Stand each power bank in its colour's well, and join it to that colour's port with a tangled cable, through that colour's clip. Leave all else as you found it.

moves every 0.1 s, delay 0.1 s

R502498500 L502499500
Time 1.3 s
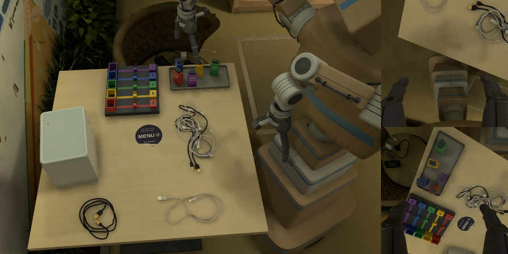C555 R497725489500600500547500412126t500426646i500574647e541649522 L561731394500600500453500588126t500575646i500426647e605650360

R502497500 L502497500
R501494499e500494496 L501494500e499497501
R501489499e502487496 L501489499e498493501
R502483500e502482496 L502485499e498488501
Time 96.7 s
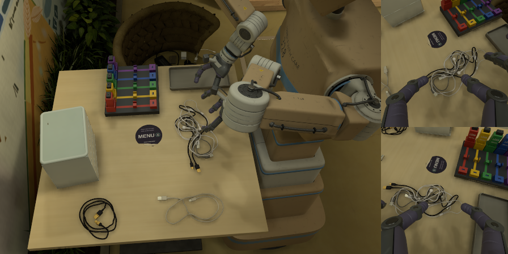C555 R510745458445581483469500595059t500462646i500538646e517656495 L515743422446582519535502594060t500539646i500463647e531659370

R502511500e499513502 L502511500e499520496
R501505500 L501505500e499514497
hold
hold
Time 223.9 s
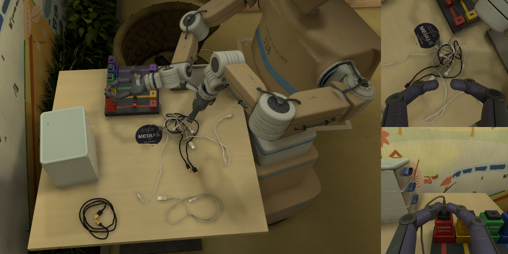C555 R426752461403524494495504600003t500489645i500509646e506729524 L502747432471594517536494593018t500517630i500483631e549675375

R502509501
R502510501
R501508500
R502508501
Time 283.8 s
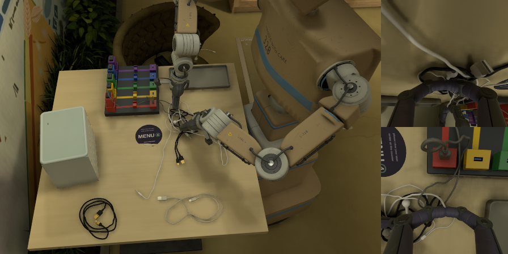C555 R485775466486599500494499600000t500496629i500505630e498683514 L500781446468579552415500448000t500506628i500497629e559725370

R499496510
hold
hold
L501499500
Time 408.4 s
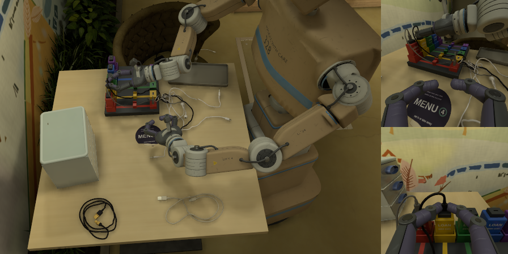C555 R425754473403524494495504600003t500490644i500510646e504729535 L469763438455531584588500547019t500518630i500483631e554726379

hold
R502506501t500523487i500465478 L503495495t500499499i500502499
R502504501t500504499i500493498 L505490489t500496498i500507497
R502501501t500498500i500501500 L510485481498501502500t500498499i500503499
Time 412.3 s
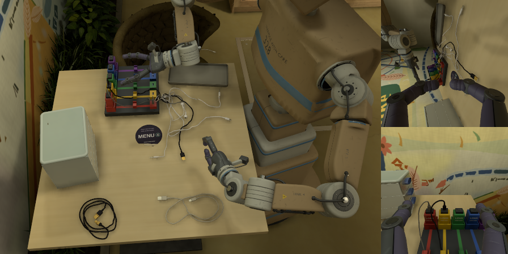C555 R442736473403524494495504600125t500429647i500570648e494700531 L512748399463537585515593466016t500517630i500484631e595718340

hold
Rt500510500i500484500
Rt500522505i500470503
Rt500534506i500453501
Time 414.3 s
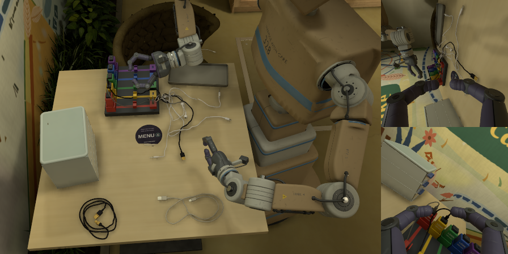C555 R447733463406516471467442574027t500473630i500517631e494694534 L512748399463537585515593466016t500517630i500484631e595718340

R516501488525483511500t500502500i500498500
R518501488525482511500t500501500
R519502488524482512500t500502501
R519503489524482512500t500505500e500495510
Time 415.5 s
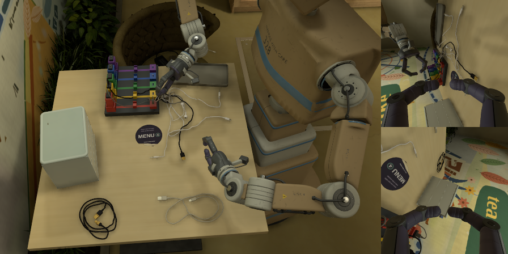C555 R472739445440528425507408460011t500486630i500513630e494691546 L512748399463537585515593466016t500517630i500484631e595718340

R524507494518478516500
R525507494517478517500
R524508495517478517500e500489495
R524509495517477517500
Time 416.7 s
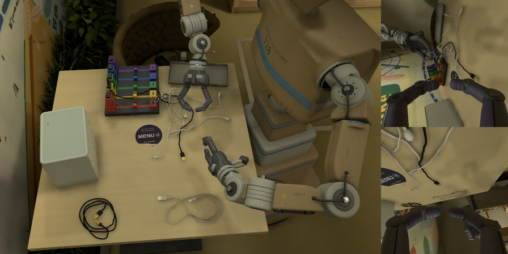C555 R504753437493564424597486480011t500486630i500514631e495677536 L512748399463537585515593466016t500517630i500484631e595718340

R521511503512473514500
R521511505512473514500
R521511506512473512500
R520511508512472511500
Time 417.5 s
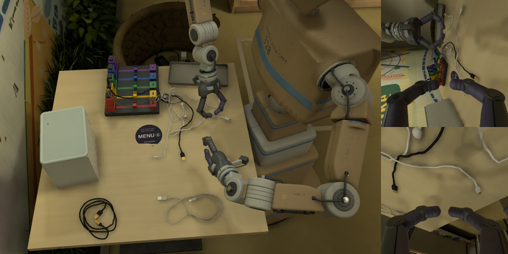C555 R523765442516590459578514561011t500486630i500514631e504665513 L512748399463537585515593466016t500517630i500484631e595718340

R517509518513473506500e513502476
R515508516512476504500e512504478
R512505513510481503500e508506483
R508503509507487502500e503509489
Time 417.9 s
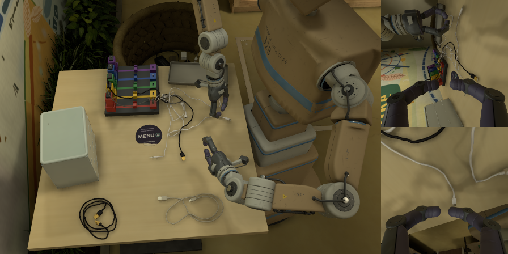C555 R530770449520597484547505588011t500486630i500514631e509664503 L512748399463537585515593466016t500517630i500484631e594718340

R504501505503494501500
hold
hold
hold
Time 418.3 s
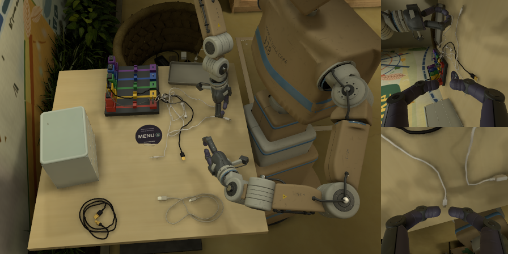C555 R532771452520598493536500593011t500486630i500514631e510666500 L512748399463537585515593466016t500517630i500484631e594718340

hold
hold
hold
R500499500
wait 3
R501504502500501500500t500502500i500497499
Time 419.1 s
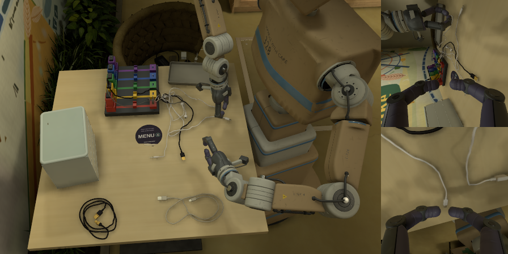C555 R532771451520598493536500593011t500486630i500514631e510666500 L512748399463537585515593466016t500517630i500484631e595718340

R501510503500502500500t500504498i500493497
R502515503499502500500t500502499i500497498e494517499
R501518503499503501500t500499501i500501501e492521500
R501517503e494519499
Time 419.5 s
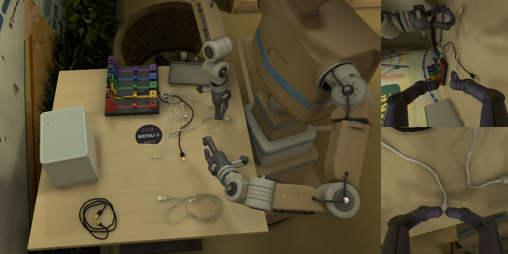C555 R533776452519598492538500592004t500488629i500510629e509670499 L512748399463537585515593466016t500517630i500484631e595718340

R501513502t500499501
R501508501
R501505501e497509500
hold
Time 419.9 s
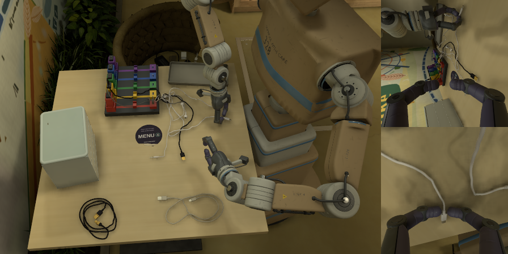C555 R533782452519598492539500592008t500487630i500512631e507676499 L512748399463537585515593466016t500517630i500484631e595718340

hold
hold
hold
Rt500505500i500495500
hold
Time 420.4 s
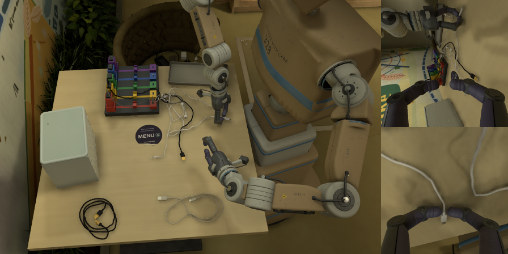C555 R533782452519598492539500592008t500487630i500512630e506678499 L512748399463537585515593466016t500517630i500484631e594718340

Ri500495500
Rt500499500i500499500
Rt500508494i500486491
Rt500517487i500475479
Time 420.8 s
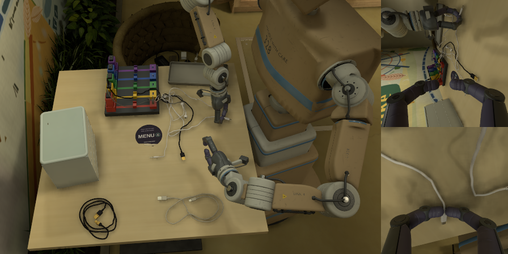C555 R533782452519598492539500592001t500491630i500508631e506678499 L512748399463537585515593466016t500517630i500484631e594717340

Rt500522482i500469471
Rt500518486i500474478
Rt500515489i500477483
Rt500512492i500481488
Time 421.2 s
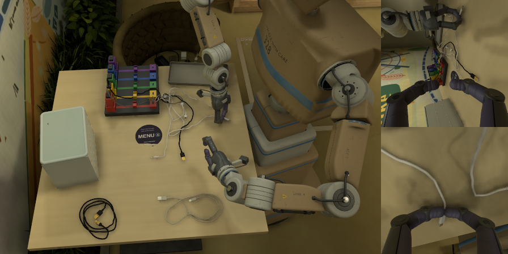C555 R533782452519598492539500592000t500492629i500507629e506678499 L512748399463537585515593466016t500517630i500484631e595717340

Rt500510493i500484490
Rt500511493
hold
hold
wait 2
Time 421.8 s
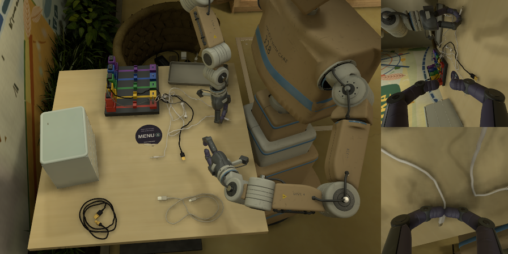C555 R533782452519598492539500592000t500492630i500506630e506678499 L512748399463537585515593466016t500517630i500484631e595717340

R501498501
R501495501 L501499502
R500490501 L503499508500498501500
R500485501 L506500516501497501500
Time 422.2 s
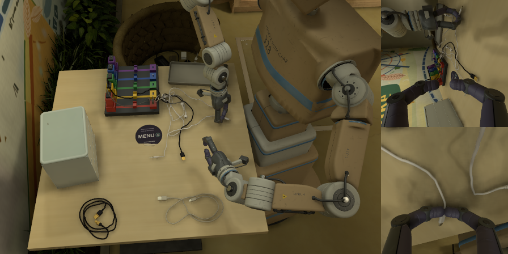C555 R533781452519598492539500592000t500492630i500507630e507677499 L512748400463537585515593466016t500517630i500484631e595718340

R498479502499502499500 L509503528502494500500
R493474502499504498500 L511504537503492501500
R486473501497508496500 L514505546504490501500
R478476500495513495500 L515505549505489501500
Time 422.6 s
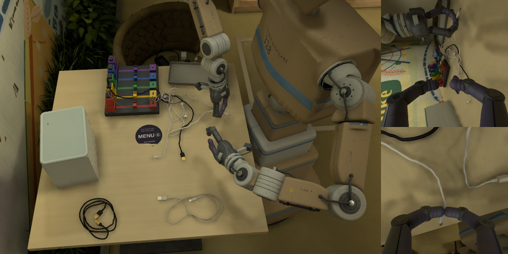C555 R530772452520597489544501590000t500492630i500507630e506672503 L516750413454534582517594471016t500517630i500484631e601723341

R470481501494517493500 L511505549505489502500
R465484501494519491500 L506506547505491502500
R464486500494519490500 L498508543504493501500
R469488500494517491500 L491507536502495501500
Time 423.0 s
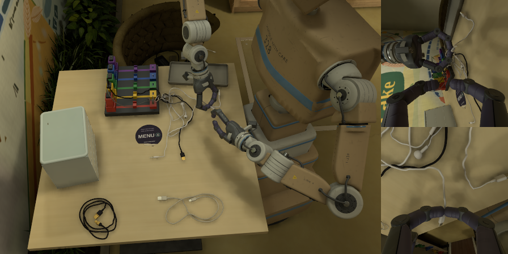C555 R517764452526593474566502575000t500492630i500507630e499671518 L520753433442527577520596481016t500517630i500484631e607735348

R478491500496512493500 L489506525501497500500
R486493500497508496500 L490504516
R494496501498504498500 L495501507
hold
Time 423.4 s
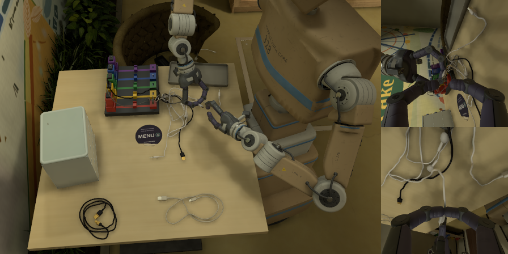C555 R508760452529589464577500564000t500492630i500507630e497674528 L515756443439526575520596483016t500517630i500484631e602744357

L501499501
hold
R501499500501500501500t500512492i500482488 L501499501499500501500t500499500i500501500
R502499499502498502500 L501498501494502507500
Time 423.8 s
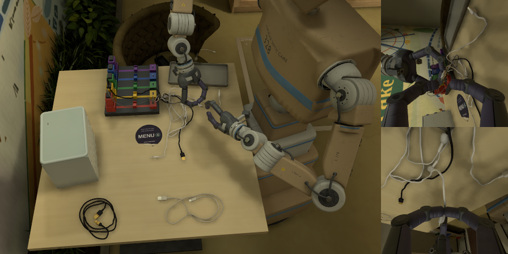C555 R508760452529588464578500563000t500492630i500507630e496674529 L515756443439526575520596483016t500517630i500484631e602744357

R503497497503495504500 L501499500489505513500
R504496496504492506500 L500499500485506518500
R505496495505491508500 L501499501482507521500
R505496496504491507500 L501499501481508522500
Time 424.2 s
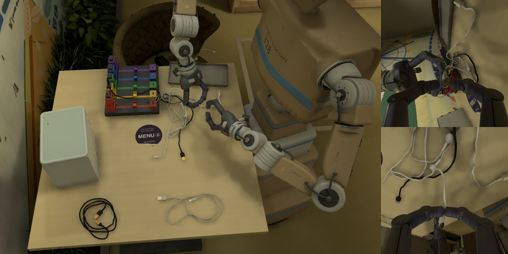C555 R509760450526592471572501570000t500492630i500507630e498671523 L515756443439526575497594465014t500516630i500485631e602744357

R504497497503493506500 L501499500482508521500
R504498497502496504500 L500498501484507519500
R504497497 L501498501487505515500
R506496495 L501499501492503509500
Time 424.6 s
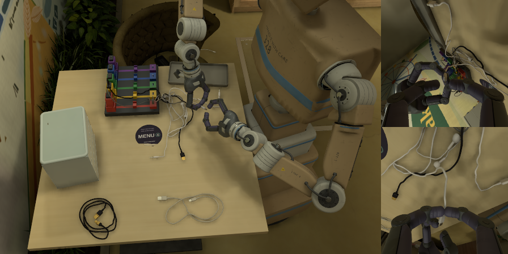C555 R510759449522595477565503576000t500492630i500507630e501668516 L515756443439526575468579448014t500516630i500485631e601743356

R508495493
R507496493e505497492
R505497496 L501498501500500500500
R503498499
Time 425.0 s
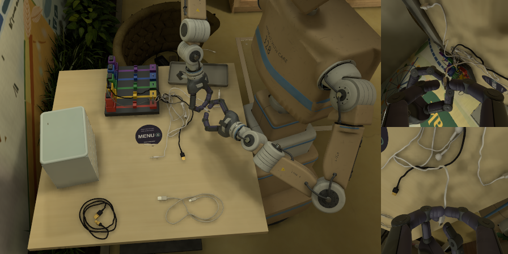C555 R512758446521595478565503576000t500492630i500507630e503667513 L515756443439526575461572443014t500516630i500485631e601743355

L500499502
R501499501
hold
Lt500495500i500505500
hold
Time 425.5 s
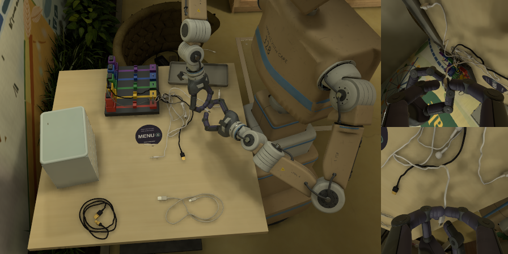C555 R513758445521595478565503576000t500492630i500507630e503666512 L515756443439526575461572443014t500516630i500485631e601743355

Li500505500
Lt500496500i500505500
Lt500502500i500505500
Lt500501499i500501499
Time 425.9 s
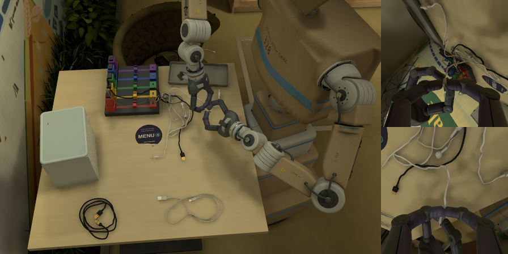C555 R513758445521595478565503576000t500493630i500507630e503666512 L515756443439526575461572443004t500511631i500490631e601743355

Lt500492493i500513490
Rt500513491i500481487 Lt500482487i500524480
Lt500478482i500530471
Lt500479484i500530473
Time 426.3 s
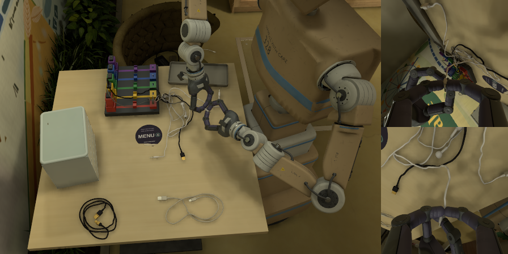C555 R513758445521595477565503576000t500492630i500506630e503666512 L515756443439526575461572443001t500510629i500492629e601743356

Lt500478483i500531471
hold
Li500532470
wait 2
Rt500511492i500483488
Rt500503496i500493494
Rt500494499i500505499
Rt500491500i500509500
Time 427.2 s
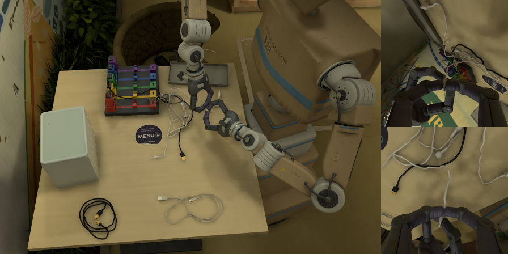C555 R513758445521595477565503576000t500492630i500506630e503666512 L515756443439526575461572443001t500509629i500492630e601743355

Rt500491501i500511501
Ri500507501
Rt500499500
hold
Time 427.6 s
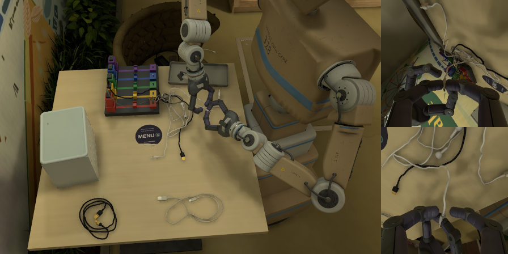C555 R513758445521595478565503576017t500483630i500516630e503666512 L515756443439526575461572443001t500509629i500492630e601743355

R500496502
R499492503
R499489503
R498488504
R498490503
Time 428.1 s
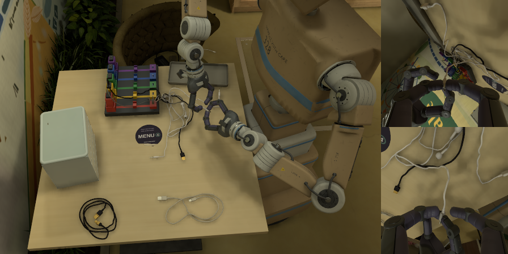C555 R513755446521595477565503576016t500484630i500516630e503665513 L515756443439526575461572443001t500509629i500492630e601743355

hold
hold
hold
Rt500498503i500502503
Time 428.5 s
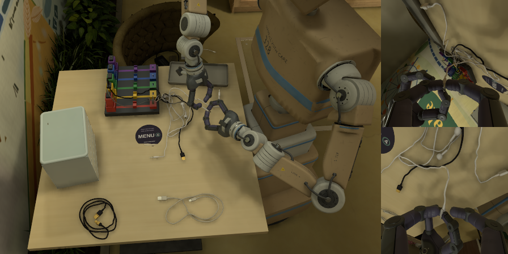C555 R512753446521595477565503576016t500484630i500516630e504663514 L515756443439526575461572443001t500509629i500492630e601743355

Rt500486512i500514512
Rt500465518i500535518
Rt500454513i500547513
Rt500459504i500542504
Rt500475498i500526498
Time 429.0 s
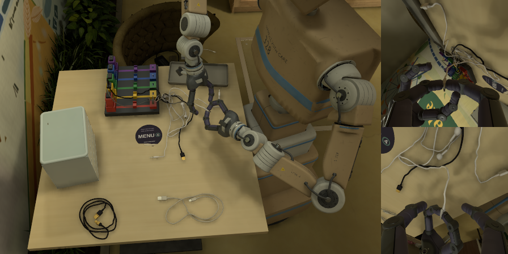C555 R512753446521595477565503576080t500451648i500548649e504663514 L515756443439526575461572443001t500509629i500492630e601743355

hold
Rt500496499
hold
Rt500510500i500482500
Rt500522505i500469503
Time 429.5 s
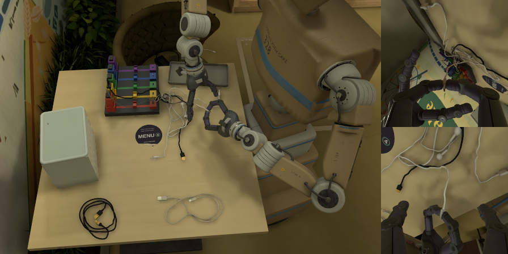C555 R512753446521595478565503576126t500426646i500573647e504663514 L515756443439526575461572443001t500509629i500492630e601743355

Rt500536506i500450500
Rt500535503i500461498
Rt500525500i500474497
Rt500516497
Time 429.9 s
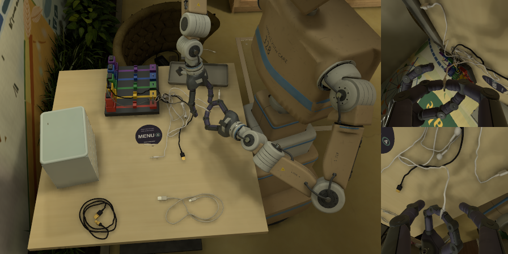C555 R512753446521595478565503576051t500460652i500528649e504663514 L515756443439526575461572443001t500509629i500492630e601743355

Rt500513495
hold
Rt500505497
hold
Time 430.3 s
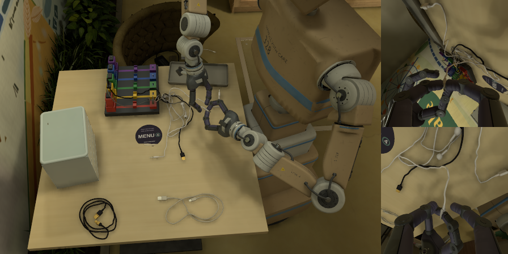C555 R512753446521595478565503576022t500480647i500518647e504663514 L515756443439526575461572443001t500509629i500492630e601743355

hold
R502499501496502499500t500501500i500499500 L501498501504498495500
R504500500491504499500 L501499501509495490500
R505501500486506499500 L500499501514493485500
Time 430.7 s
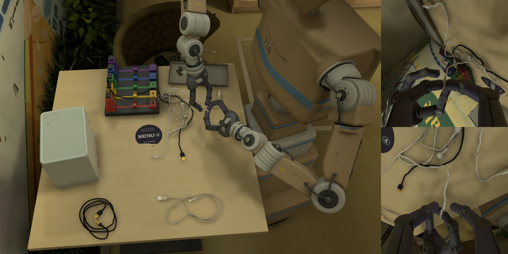C555 R512753446522594473567506574019t500482646i500518646e503664516 L515756443439526575466577446001t500509629i500492630e601743355

R506501499483508498500 L500499501518492482500t500479483i500532468
R506501498483509498500 L500499501516492484500
R506502498485507498500 L500499501512494488500e501501500
R504502499491504499500 L501498501506497493500
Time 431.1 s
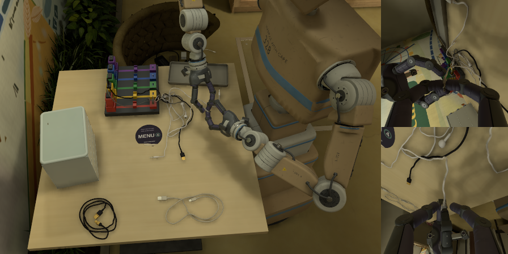C555 R514754444518585450575521563018t500482646i500517646e497671529 L515756443437524573492592462001t500509629i500492630e603745357

R502502499496502500500
R501500500498501500500 L501499500
hold
R501499501
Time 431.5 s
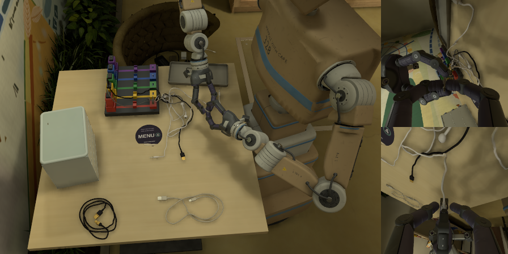C555 R515755443517581444577525559018t500482646i500517646e496675533 L515756443436525573497594466001t500509629i500492630e603745356

hold
Rt500506500i500495500
hold
R501499500t500506500i500495500
Rt500500499i500495500
